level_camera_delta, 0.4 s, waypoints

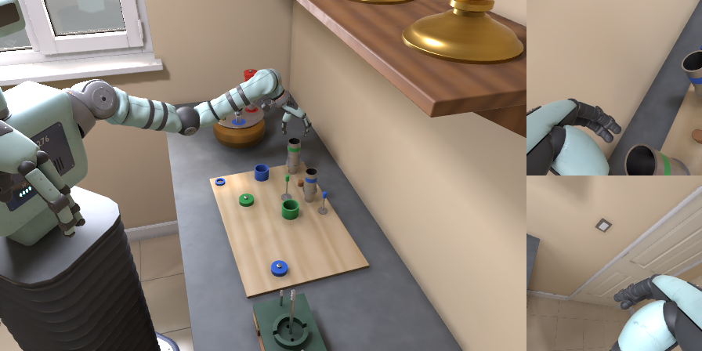R -236 288 312, 0 100 0, 91 0 -42, 81, tips 13 -10 103, 18 89 104, 3 90 105. L 107 736 1174, -1 100 0, -100 -1 7, 53, tips 12 -6 105, 20 -73 105, 6 -72 105. Base. Camera 920, 0 62 79, 100 0 0

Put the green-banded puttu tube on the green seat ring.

R500500500500500500500 L500532500500500500499t500499500i500501500m500501500 B500500500
